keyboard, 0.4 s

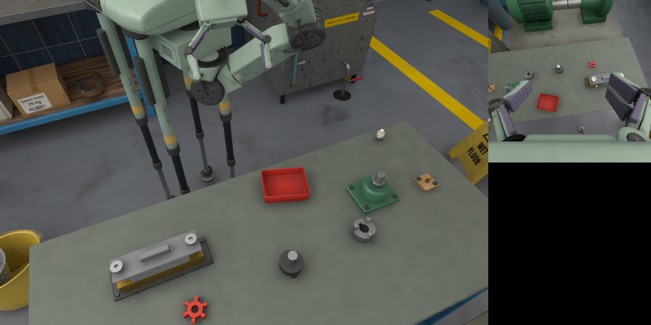R -29 363 518, 16 76 -63, -97 0 -25, 120. Base. Camera 1670, -2 77 64, 100 2 0

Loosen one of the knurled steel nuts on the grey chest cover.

B 3 -14 0.0
